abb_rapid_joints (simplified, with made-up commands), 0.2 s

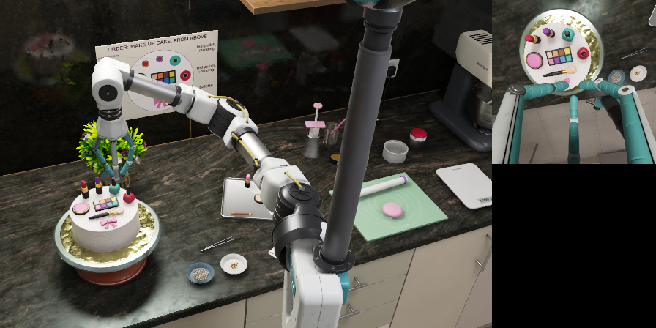R joints 95 69 -68 80 -94 116 31, 496 -472 1308, 0 0 -100, -93 36 0, 21, tips 0 -17 199, 14 8 199, -15 8 200. Torso joints 533. Base. Camera 244 844 2395, -7 -78 -62, -100 5 5
MoveAbsJ [94.9,69.4,-68.3,79.7,-93.8,116.0,30.7], v10, fine, tool0;
g_MoveTo 20.8;
Set_thumb [0.0,-17.1,199.2];
Set_index [14.4,8.1,199.5];
Set_middle [-14.7,8.2,199.6];
Set_torso [533.0];
Set_base [0.0,0.0,0.0];

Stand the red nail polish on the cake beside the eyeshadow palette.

MoveAbsJ [99.1,68.5,-72.9,79.2,-91.9,115.5,31.8], v100, fine, tool0;
g_MoveTo 20.9;
Set_thumb [0.0,-17.1,199.1];
Set_index [13.8,7.5,199.4];
Set_middle [-14.8,8.1,199.5];
Set_torso [534.0];
Set_base [0.0,0.1,0.0];
